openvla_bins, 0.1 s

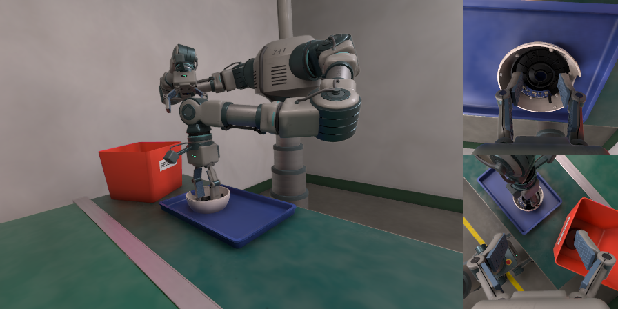R -140 -137 746, 11 91 -39, -99 8 -9, 96. L -65 106 644, 11 98 16, -69 -4 72, 54. Camera 264, -6 -98 -19

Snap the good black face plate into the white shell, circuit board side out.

128 128 128 128 128 128 255 127 130 128 128 128 128 143
